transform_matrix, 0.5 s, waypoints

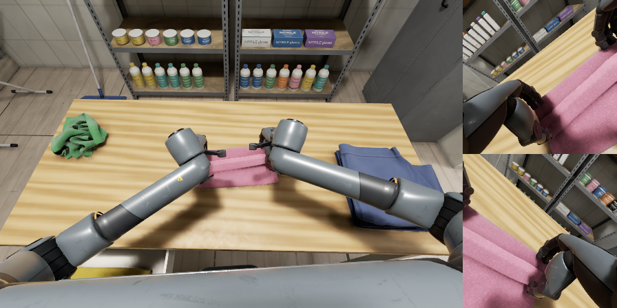R 517 -145 852, -11 1 -99, 99 0 -11, 50, tips 17 14 124, 27 80 125, 6 80 125, -16 80 121. L 500 75 853, -11 0 -99, -99 0 11, 49, tips 16 -14 124, 27 -80 125, 6 -80 125, -16 -80 121. Base. Head -3 58. Camera 119 -4 1487, 53 -3 -85, -5 -100 0
right matrix: -0.001 0.994 -0.110 0.517 1.000 0.002 0.014 -0.145 0.014 -0.110 -0.994 0.852; gripper: 0.050; thumb: 0.017 0.014 0.124; index: 0.027 0.080 0.125; middle: 0.006 0.080 0.125; ring: -0.016 0.080 0.121
left matrix: 0.001 -0.994 -0.107 0.500 -1.000 -0.001 0.000 0.075 0.000 0.107 -0.994 0.853; gripper: 0.049; thumb: 0.016 -0.014 0.124; index: 0.027 -0.080 0.125; middle: 0.006 -0.080 0.125; ring: -0.016 -0.080 0.121
base: 0.000 0.000 0.000
head: -0.054 1.011

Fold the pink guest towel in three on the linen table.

right matrix: -0.026 0.991 -0.130 0.510 0.999 0.029 0.017 -0.143 0.021 -0.130 -0.991 0.834; thumb: 0.017 0.013 0.124; index: 0.026 0.080 0.125; ring: -0.015 0.080 0.121
left matrix: 0.033 -0.991 -0.130 0.488 -0.999 -0.034 0.006 0.073 -0.011 0.130 -0.991 0.836; gripper: 0.050; index: 0.026 -0.080 0.125; middle: 0.006 -0.079 0.125; ring: -0.015 -0.080 0.121
head: -0.053 1.009
